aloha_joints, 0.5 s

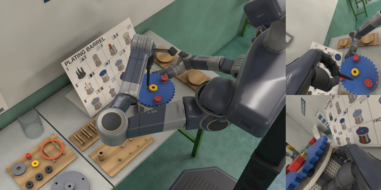R joints 33 23 -46 44 110 -74 -33, 456 -34 85, -39 91 -14, 92 39 0, 86, tips 15 -8 124, 21 93 126, 4 94 126, -12 93 121, -28 91 108. L joints 44 88 -79 109 88 -64 5, 435 54 340, 0 1 -100, -50 87 1, 14, tips 15 -32 124, 24 -60 125, 6 -61 125, -10 -43 56, -22 -42 51. Torso joints 717. Base. Camera -102 819 1331, 37 -50 -78, -79 -61 2
[0.772, 1.534, -1.387, 1.904, 1.537, -1.120, 0.089, 0.14, 0.015, -0.032, 0.124, 0.024, -0.060, 0.125, 0.006, -0.061, 0.125, -0.010, -0.043, 0.056, -0.022, -0.042, 0.051, 0.582, 0.399, -0.796, 0.761, 1.920, -1.291, -0.580, 0.90, 0.015, -0.008, 0.124, 0.021, 0.093, 0.126, 0.004, 0.094, 0.126, -0.012, 0.093, 0.121, -0.028, 0.091, 0.108, 0.717, 0.000, 0.000, 0.000]

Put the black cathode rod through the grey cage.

[0.649, 1.517, -1.442, 1.886, 1.430, -1.079, 0.208, 0.00, 0.016, -0.047, 0.119, 0.022, -0.053, 0.123, 0.006, -0.055, 0.122, -0.010, -0.043, 0.056, -0.022, -0.042, 0.051, 0.572, 0.405, -0.794, 0.741, 1.928, -1.292, -0.592, 0.75, 0.015, 0.022, 0.127, 0.020, 0.075, 0.127, 0.003, 0.087, 0.126, -0.012, 0.088, 0.122, -0.028, 0.092, 0.109, 0.721, 0.000, 0.000, 0.000]
